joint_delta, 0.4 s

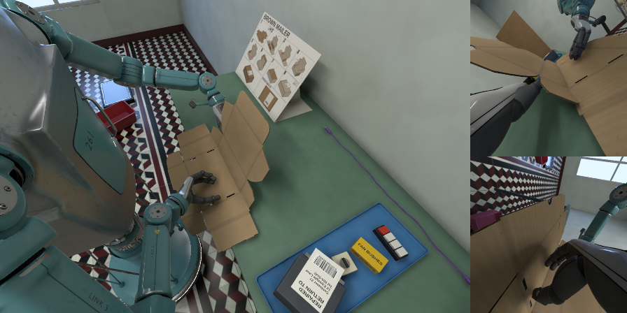R joints 25 43 -86 116 -49 -43 16, 357 -77 821, 87 -8 -49, 8 100 0, 48, tips 15 14 125, 20 77 125, 4 79 125. L joints 38 28 -43 66 96 -57 -81, 496 124 808, 9 -30 -95, -16 94 -31, 31, tips 52 -104 76, 27 -147 89, 4 -153 102. Torso joints 354. Base. Camera 293 -442 1467, 22 56 -79, 92 -39 -2

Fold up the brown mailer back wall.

R505494495487521496487506t500500500i509511501m500500500 L439536494597482506457499t503500498i499503507m500500500 B500500500
